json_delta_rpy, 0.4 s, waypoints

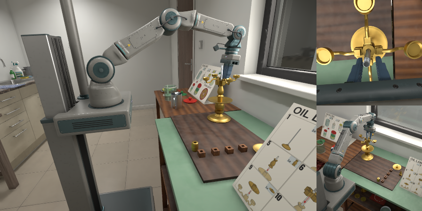R 696 74 256, -18 0 -98, 1 100 0, 27. Base. Camera 224 -772 422, 10 94 -32, 99 -13 -6

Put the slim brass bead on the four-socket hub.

{"arm": {"position": {"x": 2.2, "y": 0.4, "z": 12.1}, "rotation": {"roll": 0.0, "pitch": -0.2, "yaw": 0.0}}, "base": {"forward": -0.1, "left": 0.0, "turn_left": 0.0}}
